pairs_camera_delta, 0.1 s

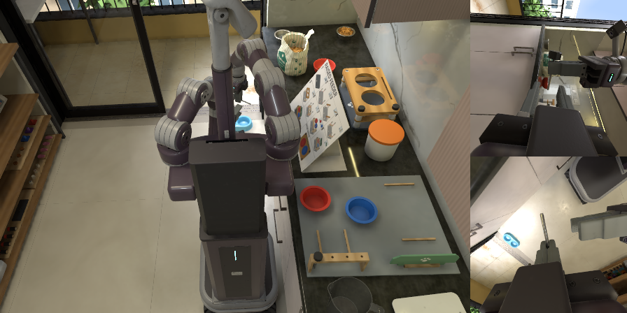R 17 -279 1799, 4 64 77, -45 70 -55, 4. L 15 -219 1761, 46 -69 55, 8 -59 -81, 36. Base. Camera 1260, -4 -64 -77

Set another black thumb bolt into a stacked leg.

R: position x=+0 y=+0 z=+0 grip=-4 | L: position x=+10 y=-16 z=+11 rotation rx=-0.5 ry=-0.1 rz=-0.5
